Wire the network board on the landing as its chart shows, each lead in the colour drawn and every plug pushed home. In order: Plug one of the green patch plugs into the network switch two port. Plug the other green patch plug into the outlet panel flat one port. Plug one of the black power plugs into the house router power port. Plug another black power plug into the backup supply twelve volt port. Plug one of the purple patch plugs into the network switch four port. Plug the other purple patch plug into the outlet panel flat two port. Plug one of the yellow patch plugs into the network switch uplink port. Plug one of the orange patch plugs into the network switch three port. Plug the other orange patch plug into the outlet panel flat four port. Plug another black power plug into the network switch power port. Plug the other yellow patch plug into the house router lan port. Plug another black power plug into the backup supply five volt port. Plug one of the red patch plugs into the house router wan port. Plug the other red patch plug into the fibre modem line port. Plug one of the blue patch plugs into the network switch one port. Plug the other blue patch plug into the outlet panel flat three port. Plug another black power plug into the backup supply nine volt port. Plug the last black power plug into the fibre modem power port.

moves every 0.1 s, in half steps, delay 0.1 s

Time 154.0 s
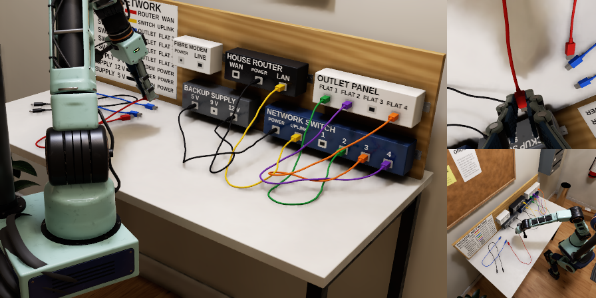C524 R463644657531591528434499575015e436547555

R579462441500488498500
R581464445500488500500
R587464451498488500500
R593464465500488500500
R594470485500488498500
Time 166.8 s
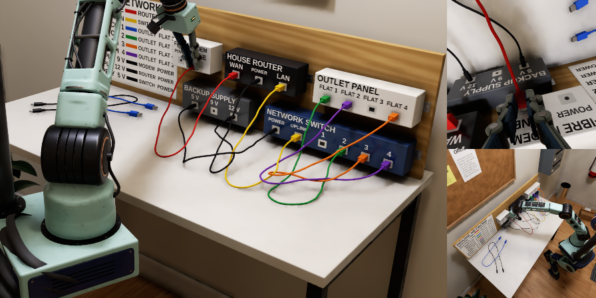C524 R489630679526590534419501559015e449558570

R502502504
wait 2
R504502508
R508502512
R512502516
R514502518
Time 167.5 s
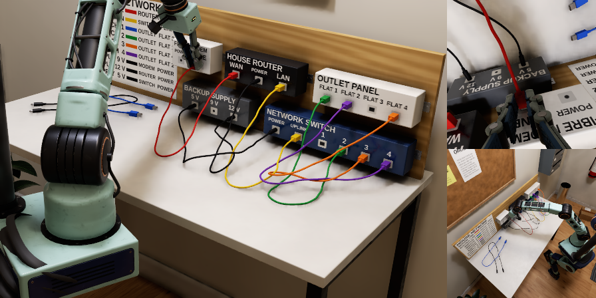C524 R490630680526590534419501559015e449559571

R514504520
R510502514
R510504516
R510504514
R506504510
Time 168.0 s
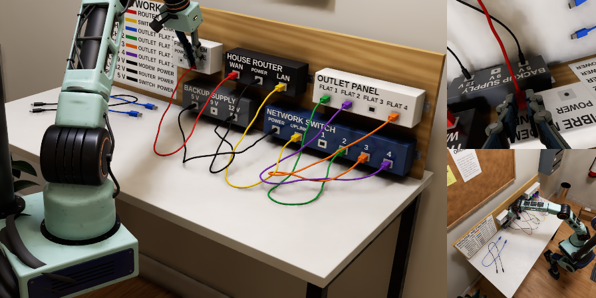C524 R490630681526591533419501559015e450560573

R502504504
R500504500
R498502498
hold
hold
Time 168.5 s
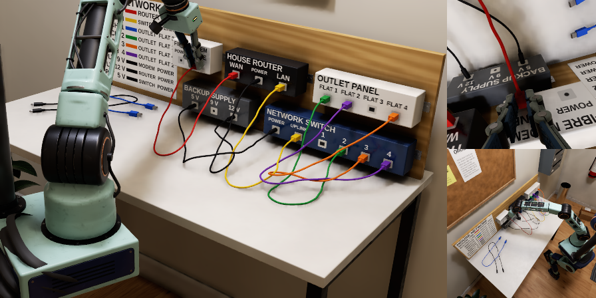C524 R490630680526590535419501559015e449558571

hold
R498502498500500500517
hold
hold
hold
R496492494
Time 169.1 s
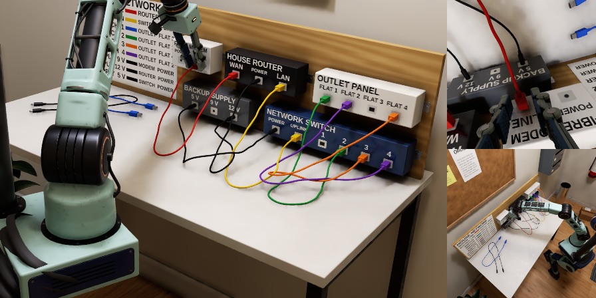C524 R490630680526590535419501559032e449558570

R488478480
R482470468500506500500
R483470462498514500500
R486482468498524502500
R490490478498532502500
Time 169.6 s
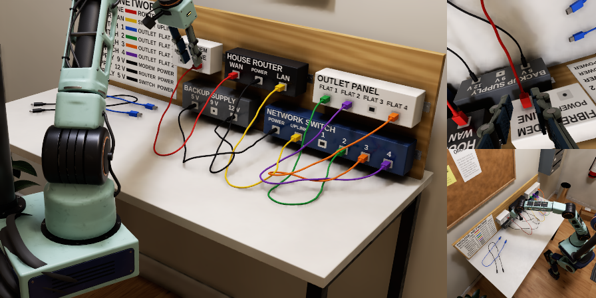C524 R486624673529590533423501564032e445553564

R494496484498538500500
R494498488498538500500
R496496486500538500500
R496498486500538500500
R496498488498538502500
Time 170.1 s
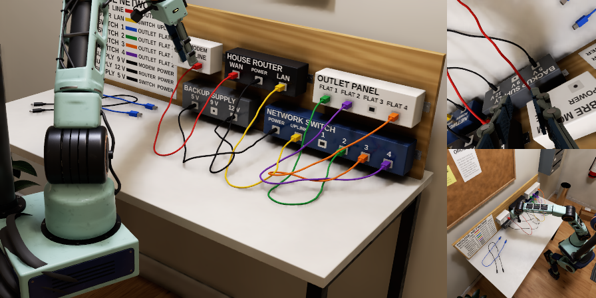C524 R485623669537590523447500585032e441555567

R496500488498538502500
R498500486500538500500
R496500486500538500500
R496500488498538500500
R500502488498538500500
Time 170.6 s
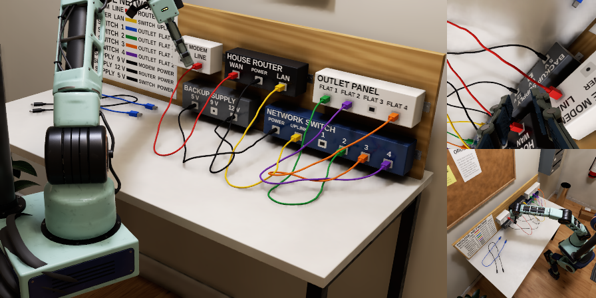C524 R484622665542590507484500599032e438563575

R500502486500538500500
R500500486500538502500
R498502488500536502500
R500504488498532500500
R498502480498524500500
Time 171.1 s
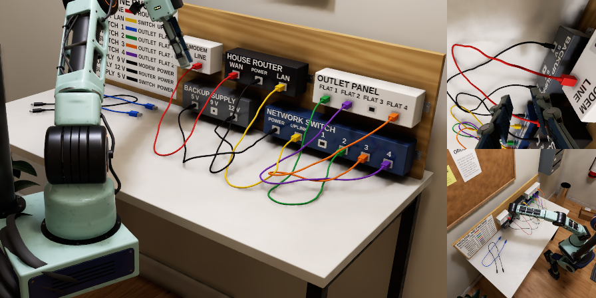C524 R484623662541591492519500598032e439571582

R500502474500514500500
R498500476500506500500
R498502488500502500500
R500502498
hold
